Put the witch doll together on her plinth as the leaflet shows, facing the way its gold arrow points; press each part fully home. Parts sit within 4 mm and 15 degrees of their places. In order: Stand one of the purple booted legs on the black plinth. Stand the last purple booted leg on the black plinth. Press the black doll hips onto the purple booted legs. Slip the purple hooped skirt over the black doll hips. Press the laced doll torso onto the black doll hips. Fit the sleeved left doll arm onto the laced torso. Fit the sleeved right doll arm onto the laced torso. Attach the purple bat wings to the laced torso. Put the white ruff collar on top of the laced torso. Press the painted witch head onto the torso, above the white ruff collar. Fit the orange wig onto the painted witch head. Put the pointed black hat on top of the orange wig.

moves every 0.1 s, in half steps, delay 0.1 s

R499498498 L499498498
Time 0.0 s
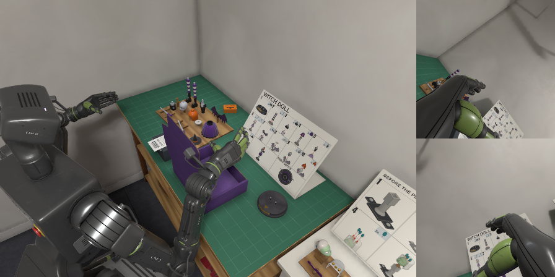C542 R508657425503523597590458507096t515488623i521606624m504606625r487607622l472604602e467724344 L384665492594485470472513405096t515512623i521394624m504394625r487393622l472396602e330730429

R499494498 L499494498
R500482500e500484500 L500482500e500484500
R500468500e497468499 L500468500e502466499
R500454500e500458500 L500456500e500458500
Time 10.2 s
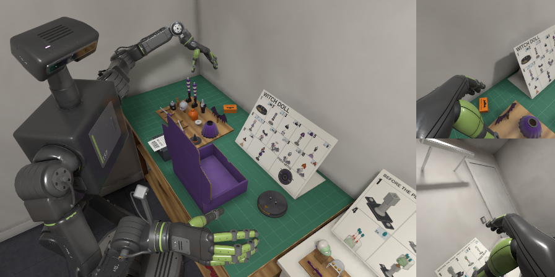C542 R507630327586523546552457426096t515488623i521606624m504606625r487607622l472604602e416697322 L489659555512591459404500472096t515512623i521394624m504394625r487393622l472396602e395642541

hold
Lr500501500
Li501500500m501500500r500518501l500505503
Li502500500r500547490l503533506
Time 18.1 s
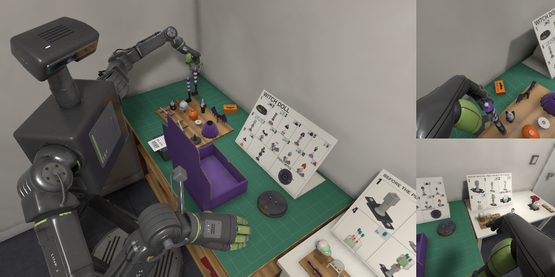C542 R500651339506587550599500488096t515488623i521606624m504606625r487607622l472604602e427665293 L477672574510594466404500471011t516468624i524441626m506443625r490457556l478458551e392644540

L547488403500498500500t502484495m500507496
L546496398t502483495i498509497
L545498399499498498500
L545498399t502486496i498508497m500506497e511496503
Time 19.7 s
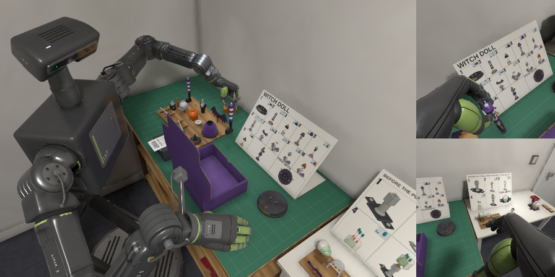C542 R501651339506587550599500488096t515488623i521606624m504606625r487607622l472604602e427665293 L519671488511594467406499466011t515468624i524441625m506443625r490457556l478458551e425626540

L547494403500496500500t502487496
L544500402500496500500t502488497
L544496402
L543496400
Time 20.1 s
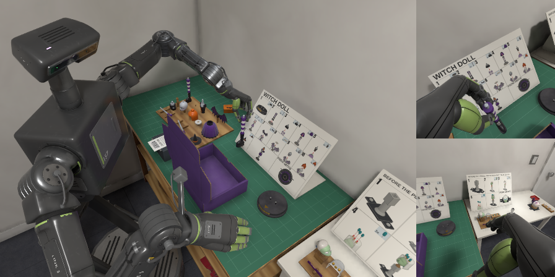C542 R501651339506587550599500488096t515488623i521606624m504606625r487607622l472604602e427665293 L530670466512594467407499464011t515468624i524441625m506443625r490457556l478458551e446617531

L544498402499498498500e585478423
L543498405e575480421
L536496420t502487496
L523498443500498500500t502485495i498508497m500506497
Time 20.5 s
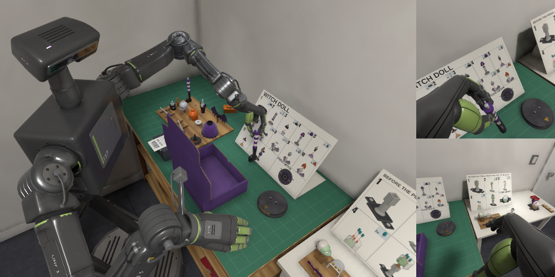C542 R501651338506587550599500488096t515488623i521606624m504606625r487607622l472604602e427665293 L540670445512594467407500463011t515468624i524441625m506443625r490457556l478458551e464612515

L511496471t502487496m500505498
Lt502489497
L497498504
Li498507498
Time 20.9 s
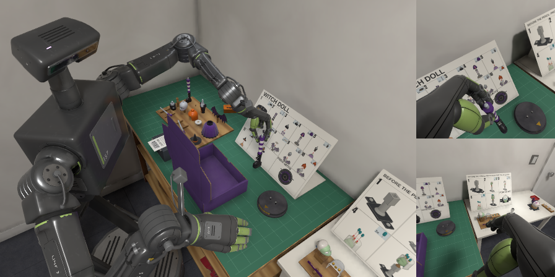C542 R500651338506587550599500488096t515488623i521606624m504606625r487607622l472604602e427665293 L543670439513594467407499462011t515468624i524441625m506443625r490457556l478458551e470612508

hold
hold
L497498504
L497498506
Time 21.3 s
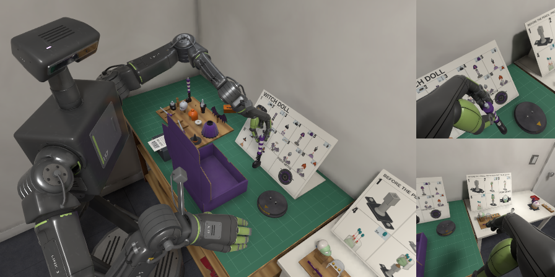C542 R500651338506587550599500488096t515488623i521606624m504606625r487607622l472604602e427665293 L543670439513594467407499462011t516468624i524441626m506443625r490457556l478458551e470612508

hold
hold
L498498501
hold
L506504485
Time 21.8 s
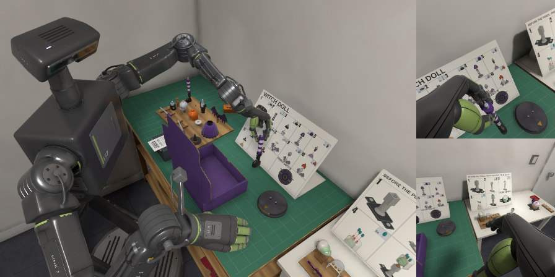C542 R500651338506587550599500488096t515488623i521606624m504606625r487607622l472604602e427665293 L543670440513594467407499462011t516468624i524441626m506443625r490457556l478458551e470612508

L517512461
L528520436500498500500
L538524417e546510415
L541528409502498499500e546514401
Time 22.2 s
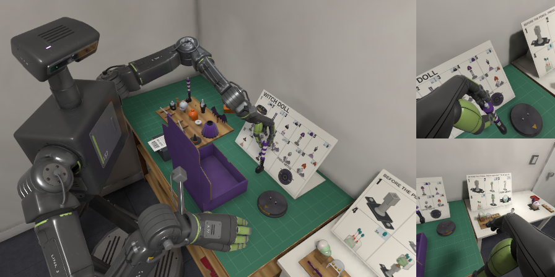C542 R500651339506587550599500488096t515488623i521606624m504606625r487607622l472604602e427665293 L547673432513594467407499462011t516468624i523441626m506443625r490457556l478458551e475614501

L541528406501496497500t501488496i499508497e540522395
L535534416t501486496i499509497e530530403
L527542434t501484495i498510496m500507497
L517548461t501483495
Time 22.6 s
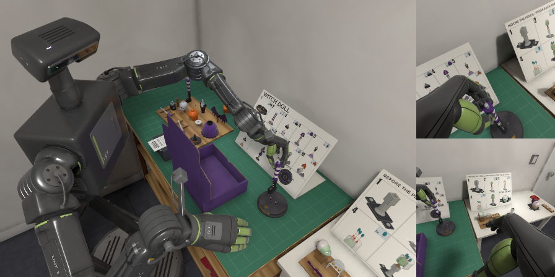C542 R501651338506587550599500488096t515488623i521606624m504606625r487607622l472604602e427665293 L557680412514594468408500460011t515468624i524441626m506443625r490457556l478458551e483618479

L506548485
L500536500t502486496i499508497m500506497
L499516503t502489497i499507498m500505498
hold
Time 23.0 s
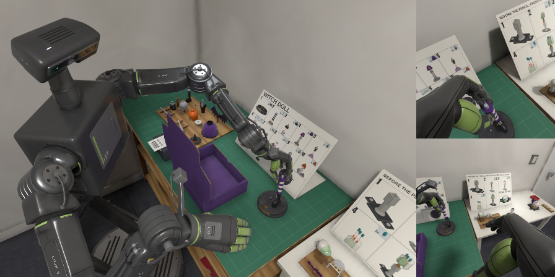C542 R500651338506587550599500488096t515488623i521606624m504606625r487607622l472604602e427665293 L559691406514594468408500460011t515468624i524441625m506443625r490457556l478458551e485625472

L497496502
hold
hold
hold
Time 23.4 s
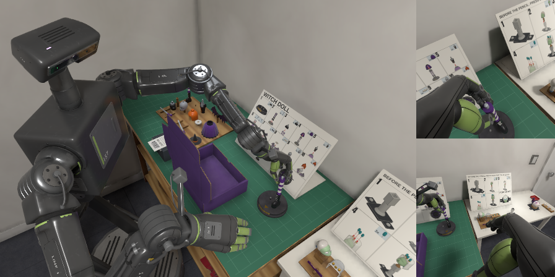C542 R500651338506586550599500488096t515488623i521606624m504606625r487607622l472604602e427665293 L559691406514594468408500460011t515468624i524441626m506443625r490457556l478458551e485625472

hold
L497496504
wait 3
L500496504504498503500
L501496506506496503500
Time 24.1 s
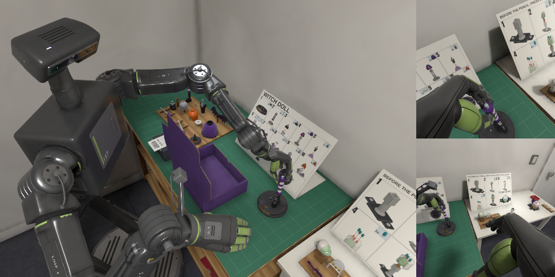C542 R500651338506586550599500488096t515488623i521606624m504606625r487607622l472604602e427665293 L559691406514594468408500460011t515468624i524441626m506443625r490457556l478458551e485625472

L500494504506496503500
L500494504505498502500
L500496504503498501500
hold
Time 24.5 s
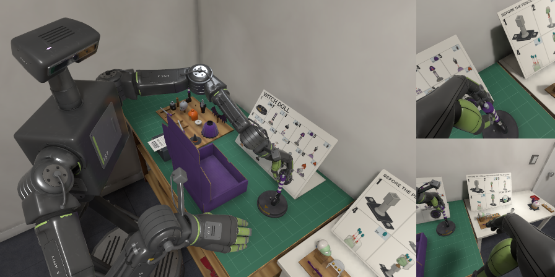C542 R500651338506586550599500488096t515488623i521606624m504606625r487607622l472604602e427665293 L560690407513595473409500458011t515468624i524441626m506443625r490457556l478458551e485625469

hold
hold
L498504501502500499500
L498510501
L497512502
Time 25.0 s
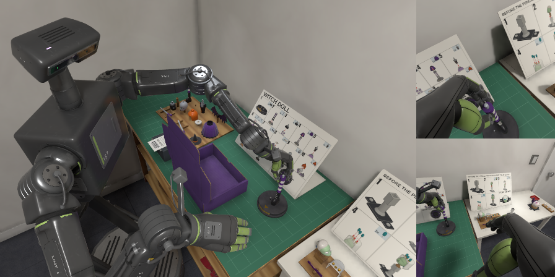C542 R500651338506587550599500488096t515488623i521606624m504606625r487607622l472604602e427665293 L560691407513596474409500457011t515468624i524441626m506443625r490457556l478458551e485625469

L497510504
L497506504
hold
hold
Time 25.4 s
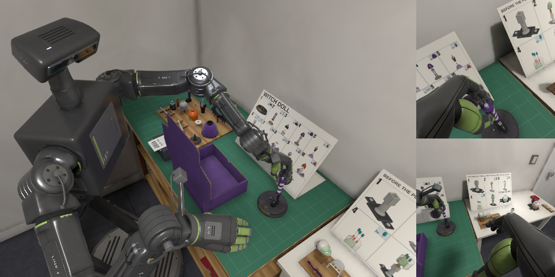C542 R500651338506586550599500488096t515488623i521606624m504606625r487607622l472604602e427665293 L560694407513596474410501457011t515468624i524441626m506443625r490457556l478458551e485627468

hold
L498504501e500496491
L498508501e501504490
L498508501e501508493
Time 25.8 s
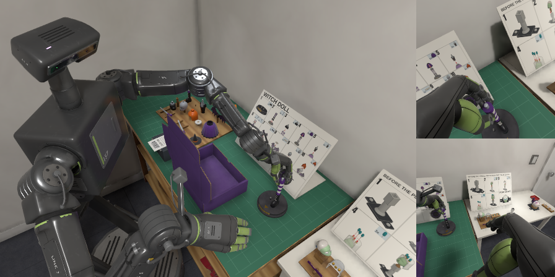C542 R500651338506586550599500488096t515488623i521606624m504606625r487607622l472604602e427665293 L560694407513596474409501458011t515468624i524441626m506443625r490457556l478458551e485626468

L497510502
L497512502t502487496i498509497m499506497
L497514502t502485496m499507497
Lt502484495i498510496
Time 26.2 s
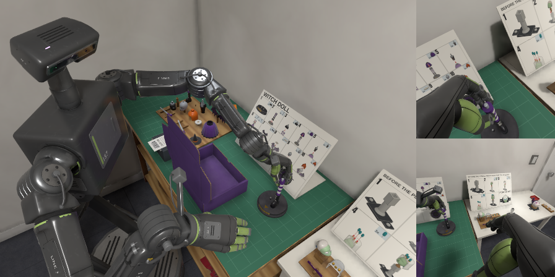C542 R500651338506587550599500488096t515488623i521606624m504606625r487607622l472604602e427665293 L560695407514596474410501457011t516468624i524442626m506443625r490457556l478458551e485627467

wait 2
L497506502
L497502502
L497498502
L497494502
